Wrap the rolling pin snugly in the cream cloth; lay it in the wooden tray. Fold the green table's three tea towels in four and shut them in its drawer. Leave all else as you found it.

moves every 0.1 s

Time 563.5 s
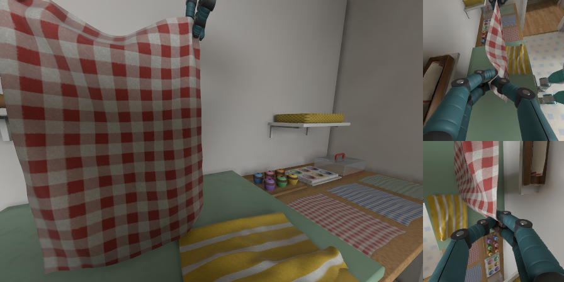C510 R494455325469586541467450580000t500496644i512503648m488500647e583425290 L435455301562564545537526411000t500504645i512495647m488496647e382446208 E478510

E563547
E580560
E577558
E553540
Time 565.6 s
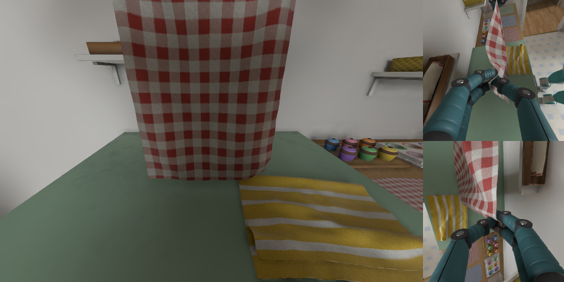C526 R530448321486586549499450587000t500496644i512503648m488500647e601418256 L467448320574564519502526404000t500504645i512495647m488496647e384439253 E500526

hold
hold
hold
hold
hold
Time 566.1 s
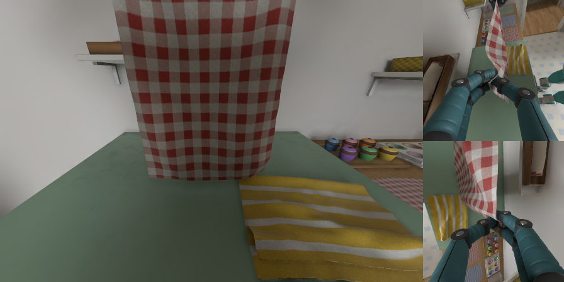C526 R530448321486586549499450587000t500496644i512503648m488500647e601418256 L467448320574564519502526404000t500504645i512495647m488496647e384439253 E500526

hold
hold
hold
hold
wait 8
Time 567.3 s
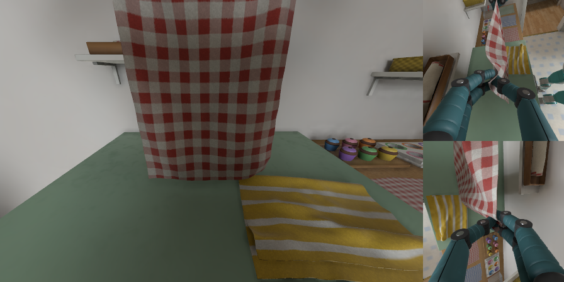C526 R530448321486586549499450587000t500496644i512503648m488500647e601418256 L467448320574564519502526404000t500504645i512495647m488496647e384439253 E500526

hold
hold
hold
hold
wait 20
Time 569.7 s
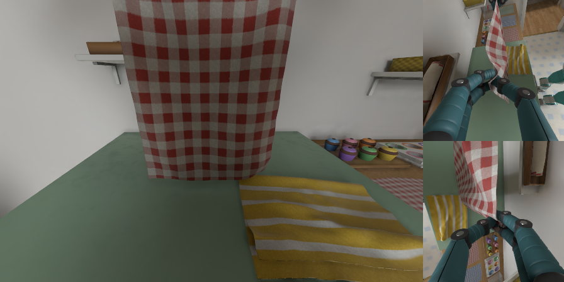C526 R530448321486586549499450587000t500496644i512503648m488500647e601418256 L467448320574564519502526404000t500504645i512495647m488496647e384439253 E500526

B498503500
B495509500
B492515500
R496499498 B489521500
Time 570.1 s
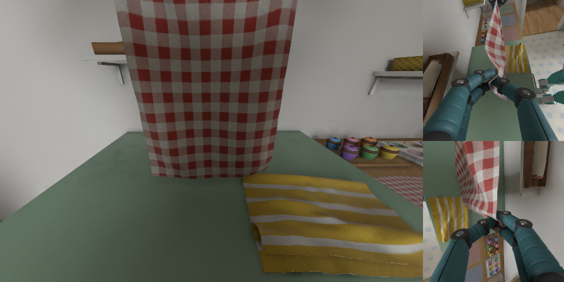C526 R530448321486586549499450587000t500496644i512503648m488500647e602418256 L467448320574565519502526403000t500504645i512495647m488496647e385439254 E500526

B487526500
B485530500
B484533500
B483534500
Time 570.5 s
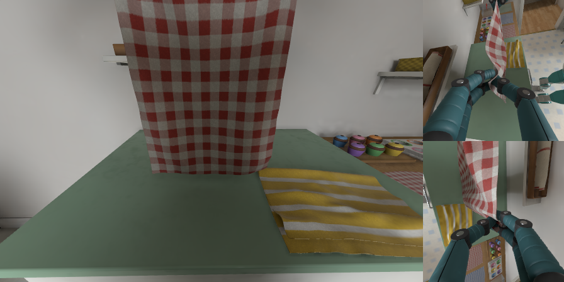C526 R530448321486586549499450587000t500496644i512503648m488500647e603418257 L467448320574564519502526404000t500504645i512495647m488496647e386439254 E500526

B482534500
B482534500
B484532500
B485530500
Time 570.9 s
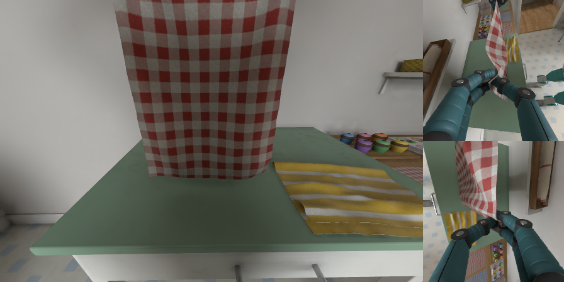C526 R530448321486586549498450587000t500496644i512503648m488500647e603418257 L467448320574564519502526404000t500504645i512495647m488496647e386439254 E500526

B487526500
B489522500
B492516500
B495510500
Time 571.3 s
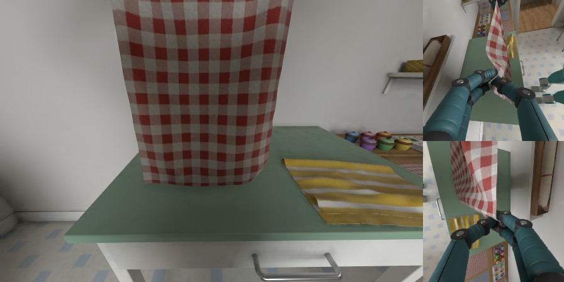C526 R530448321486586549498450587000t500496644i512503648m488500647e602418256 L467448320574564519502526404000t500504645i512495647m488496647e385439254 E500526

hold
R502500501500500501500
R502500501
hold
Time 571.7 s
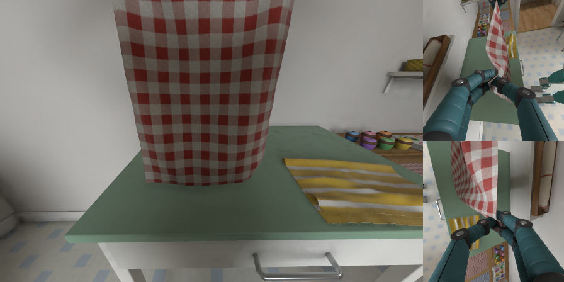C526 R530448321485586549499450587000t500496644i512503648m488500647e601418256 L467448320574564519502526403000t500504645i512495647m488496647e384439253 E500526

hold
hold
E500506
E500522
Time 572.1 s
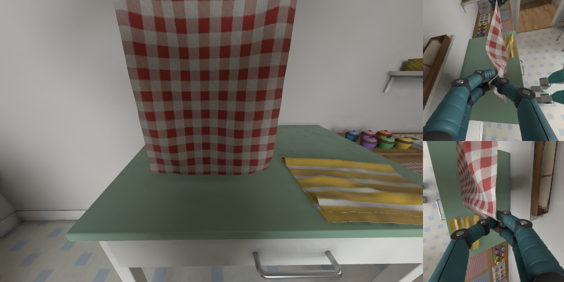C526 R530447321485586549499450587000t500496644i512503648m488500647e601418256 L467448320574564519502526404000t500504645i512495647m488496647e384439253 E500526

E500538
E500540
hold
hold
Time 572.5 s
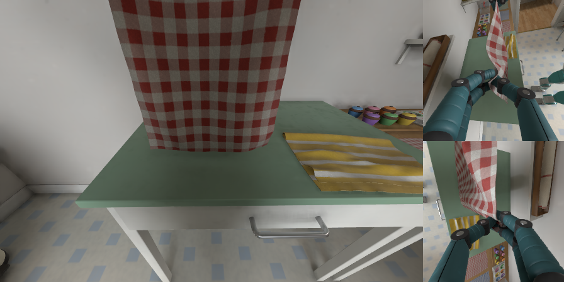C535 R530444322485586549499450587000t500496644i512503648m488500647e601414257 L467444321574564519502526404000t500504645i512495647m488496647e384435254 E500535

hold
hold
hold
hold
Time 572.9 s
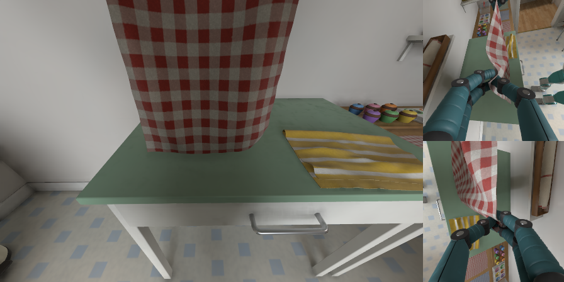C535 R530444322485586549499450587000t500496644i512503648m488500647e601414257 L467444321574564519502526404000t500504645i512495647m488496647e384435254 E500535

hold
hold
hold
hold
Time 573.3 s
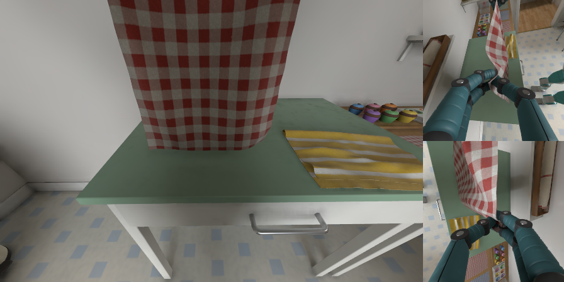C535 R530444322485586549499450587000t500496644i512503648m488500647e601414257 L467444321574564519502526404000t500504645i512495647m488496647e384435254 E500535

hold
hold
hold
hold
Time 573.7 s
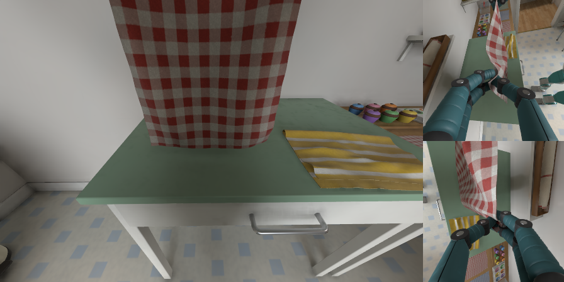C535 R530444322485586549499450587000t500496644i512503648m488500647e601414257 L467444321574564519502526404000t500504645i512495647m488496647e384435254 E500535

hold
hold
hold
hold
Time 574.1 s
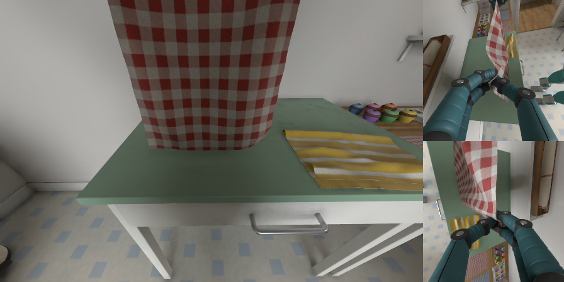C535 R530444322485586549499450587000t500496644i512503648m488500647e601414257 L467444321574564519502526404000t500504645i512495647m488496647e384435254 E500535

hold
hold
hold
R501500487498500501500 L499500487499500500500
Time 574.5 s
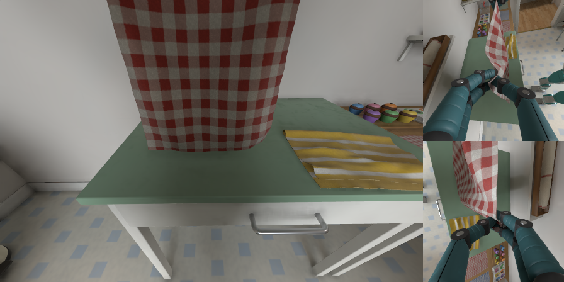C535 R530444322485586549499450587000t500496644i512503648m488500647e601414257 L467444321574564519502526403000t500504645i512495647m488496647e384435254 E500535

R501500475496500501500 L499500475498500500500
R501500470496499501500 L499500470497500500500
R501502471496499501500 L499502471497500500500
R502503473495500501500 L498503473497501500500
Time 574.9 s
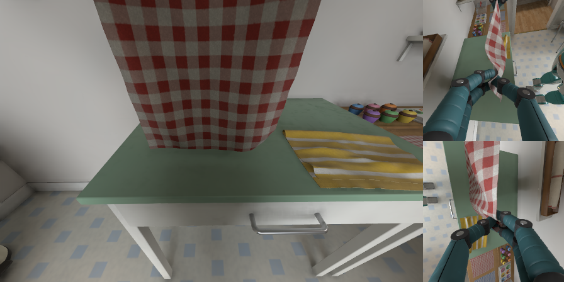C535 R531444309484588544499455590000t500496644i512503648m488500647e605414254 L466445308574565517502522403000t500504645i512495647m488496647e379435247 E500535

R502503473495500501500 L498502473497501500500
R501503472495499501500e507497489 L498502472496500500500
R501503472495499501500 L499502472497500500500
R501504476495500502500 L500504476497501500500
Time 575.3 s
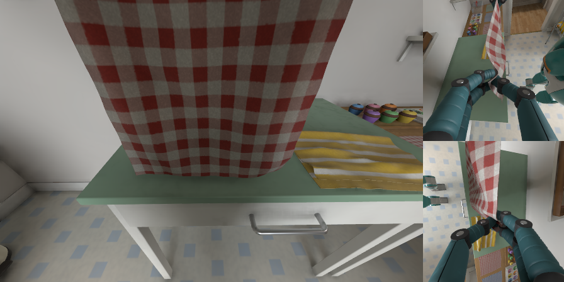C535 R532446297482591538499462592000t500496644i512503648m488500647e609414249 L466446296574566514502518402000t500504645i512495647m488496647e375435240 E500535

R501508481496500502500 L500508481
R500509485497499501500 L500509484498500500500
R500508484496499501500 L500509484498500500500
R500508483496499502500 L499508483
